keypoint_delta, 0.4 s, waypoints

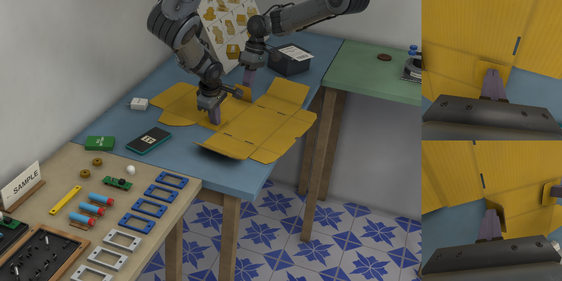R 154 860 1656, -15 96 -23, -52 -27 -81, 0. L 49 893 1492, 15 96 23, -52 27 -81, 0. Base. Camera 913, 2 54 84, 100 -4 0

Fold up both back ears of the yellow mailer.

R485527477504502502499499495 L500504499498502496503499504 B500500500
